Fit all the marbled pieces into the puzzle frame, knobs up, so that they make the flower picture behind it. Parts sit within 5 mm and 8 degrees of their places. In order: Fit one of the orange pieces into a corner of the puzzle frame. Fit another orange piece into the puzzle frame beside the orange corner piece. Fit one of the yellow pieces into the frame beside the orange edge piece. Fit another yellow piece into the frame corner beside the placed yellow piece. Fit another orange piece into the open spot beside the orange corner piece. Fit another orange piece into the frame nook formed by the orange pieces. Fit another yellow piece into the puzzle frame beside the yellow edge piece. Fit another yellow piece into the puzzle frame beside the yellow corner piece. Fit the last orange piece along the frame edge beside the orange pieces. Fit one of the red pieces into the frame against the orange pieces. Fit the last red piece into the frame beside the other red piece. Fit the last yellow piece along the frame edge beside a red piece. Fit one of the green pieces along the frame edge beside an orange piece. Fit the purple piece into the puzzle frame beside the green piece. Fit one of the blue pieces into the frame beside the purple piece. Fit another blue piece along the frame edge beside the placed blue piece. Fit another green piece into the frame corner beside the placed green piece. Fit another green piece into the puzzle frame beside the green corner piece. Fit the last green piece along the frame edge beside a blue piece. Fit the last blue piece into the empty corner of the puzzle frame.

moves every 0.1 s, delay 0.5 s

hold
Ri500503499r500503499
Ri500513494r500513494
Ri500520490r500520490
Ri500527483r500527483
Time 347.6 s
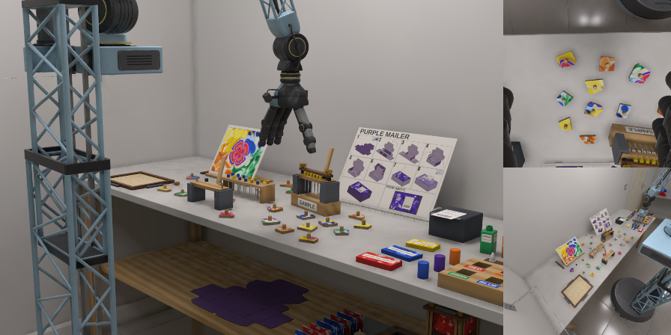C511 R526576719500600500438500578152t500408676i530590678m500590678r470590678e481401705

Ri500521485r500521485
Ri500513490r500513490
Ri500507494r500507494
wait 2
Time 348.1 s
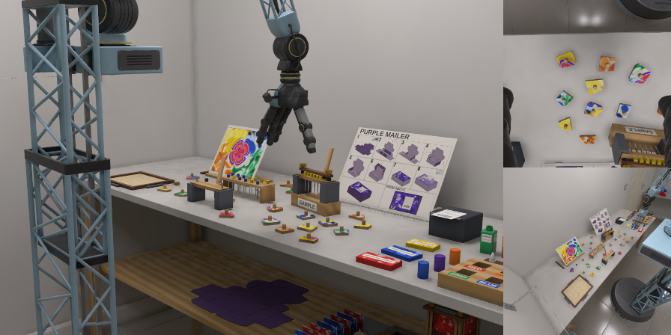C511 R526576719500600500438500578152t500408676i530606671m500590678r470606671e481401705

Rt500504500m500497500
R500501501t500507500m500493500
R500502502500501500500t500510500m500490500
R499503504t500510499m500490499
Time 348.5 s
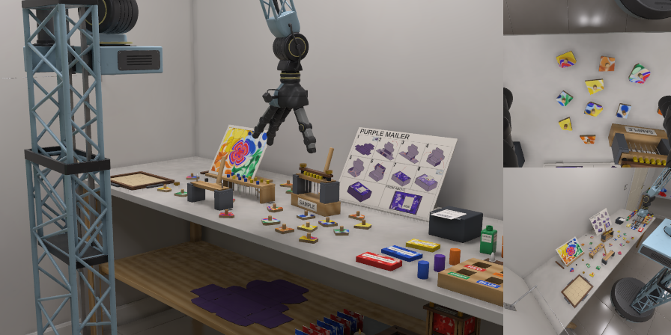C511 R526576719500600500438500578152t500407676i530623658m500590678r470623658e481401705

R499504505500502500500t500509499m500490499
R499506507500503500500t500508500m500490500
R499507508500504500500t500507500m500490500
R498509509500504500500t500506500m500490500
R498510511500504500500t500507500m500489500
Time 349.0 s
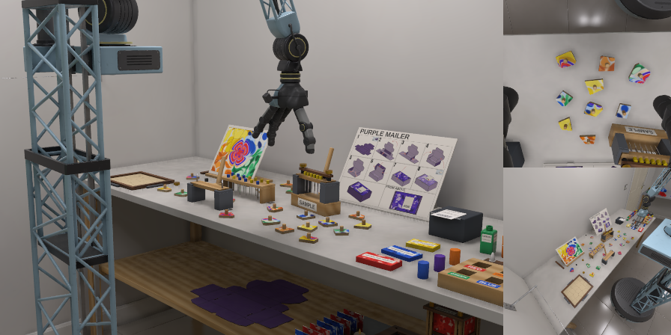C511 R526576719500600500438500579144t500415676i530625657m500582679r470625657e481401706

R497512513500505500500t500507500m500489500
R498513514500505500500t500508499m500489500
R498514514500506500500t500509500m500489500
R498513515500506500500t500509500m500489500
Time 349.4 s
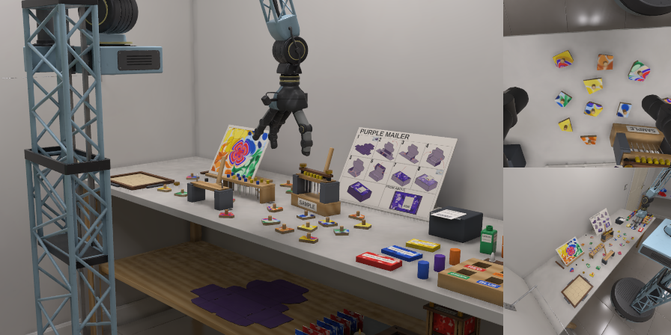C511 R526579722500600500441499581121t500425676i530625657m500569678r470625657e483402709

R497513514499506499500t500509500m500488500
R498512513499505499500t500509500m500488500
R498510512500504500500t500509500m500488500
R499508509500504500500t500509500m500489500
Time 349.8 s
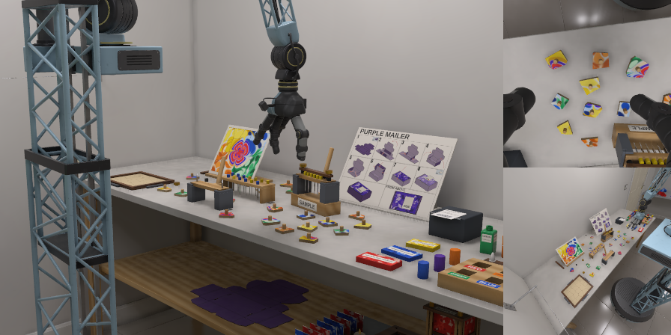C511 R525583727500600500447499585100t500433676i530625657m500556678r470625657e487405714

R499507507500503500500t500510500m500489500
R499507507500502500500t500511500m500489500
R499505507500502500500t500511500m500488500
R499503504500502500500t500512500m500495500
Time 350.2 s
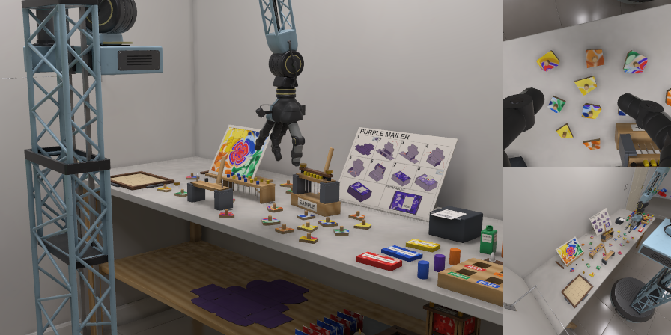C511 R524588732500600500453500588079t500441676i530625657m500544678r470625657e492408723

R499502502t500512500m500495500
Rt500512500
Rt500512500m500498500
Rt500502499m500498499
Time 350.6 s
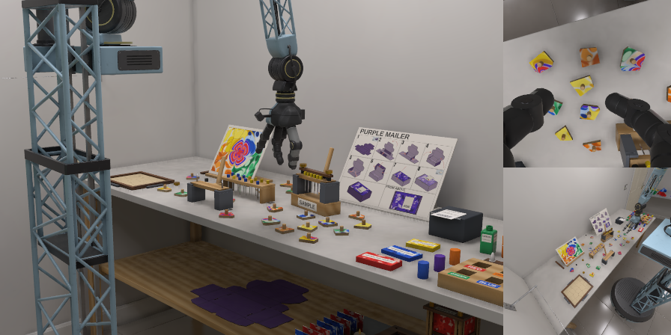C511 R523592736500600500458500591051t500454676i530625657m500528678r470625657e494411727

Rt500508497i500496503m500487495r500496503
Rt500503500i500500501m500500501r500500501
Rt500504501i500501499m500503502r500501499
Rt500502501m500506502
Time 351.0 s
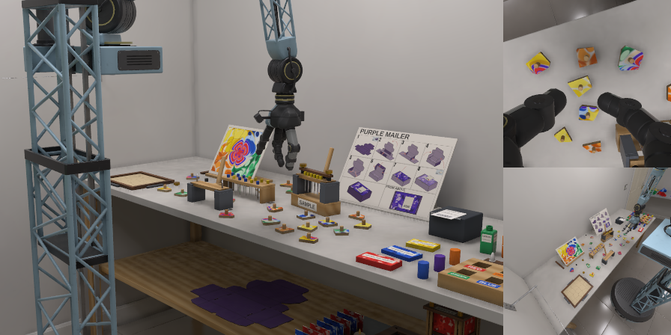C511 R523593737500600500460500592030t500467676i530625657m500521678r470625657e495412729

R500504500t500502500e500504501
R500510501e500510501
R500517501e500517501
R500521500t500501500e500521500
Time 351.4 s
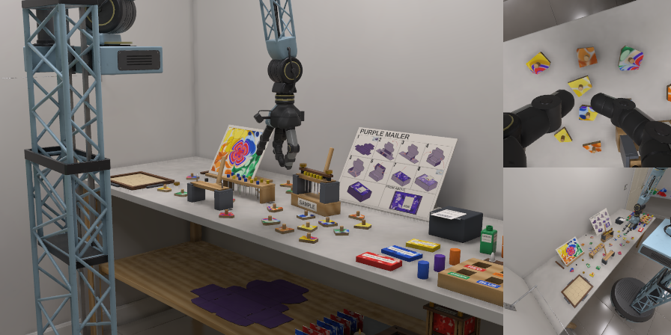C511 R523593737500600500460500592015t500475675i530622659m500514676r470622659e495412729

R500527500e502526501
R500528500e503527501
R500526500e502525501
R500522500e500522501
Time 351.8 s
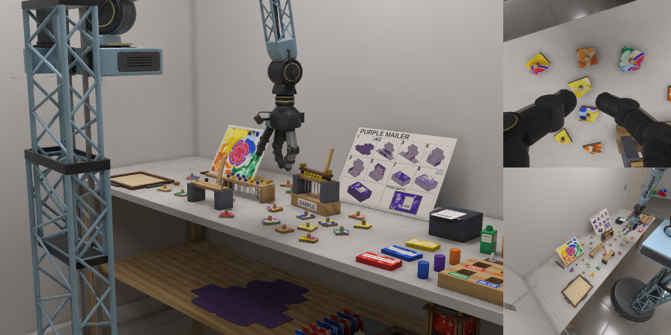C511 R523595737500600500460500592019t500477676i530624657m500520678r470624657e495414729

R499521500e499522501
R499523501e500523500
R500522501e500522500
R500521500e500521500
